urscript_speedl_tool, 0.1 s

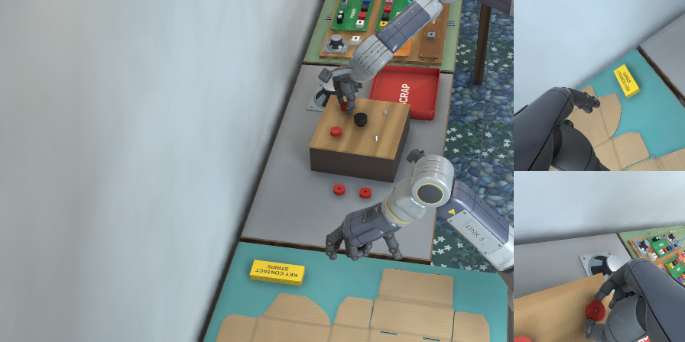R 96 1189 1517, -1 100 0, -35 0 93, 16, tips 15 25 124, 15 68 126, 7 43 74, -10 40 66, -21 39 60. L 91 1125 982, 0 100 0, 99 0 -17, 96, tips 15 12 123, 23 -106 124, 6 -106 125, -10 -40 66, -21 -39 60. Base. Camera 1288, -7 67 74, 100 10 0

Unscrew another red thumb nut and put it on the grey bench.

speedl(in_tool([-0.002, 0.001, 0.005, 0.03, -0.03, -0.28]), a=5) # right
rq_move(228) # right
set_thumb([0.001, 0.016, 0.000]) # right
set_index([0.001, -0.022, 0.001]) # right
set_middle([0.000, 0.000, 0.000]) # right
set_ring([0.000, 0.000, 0.000]) # right
set_little([0.000, 0.000, 0.000]) # right
speedl(in_tool([0.000, 0.000, 0.000, 0.00, 0.00, 0.00]), a=5) # left
rq_move(0) # left
set_thumb([0.000, 0.000, 0.000]) # left
set_index([0.000, 0.000, 0.000]) # left
set_middle([0.000, 0.000, 0.000]) # left
set_ring([0.000, 0.000, 0.000]) # left
set_little([0.000, 0.000, 0.000]) # left
set_base([0.000, 0.000, 0.00])
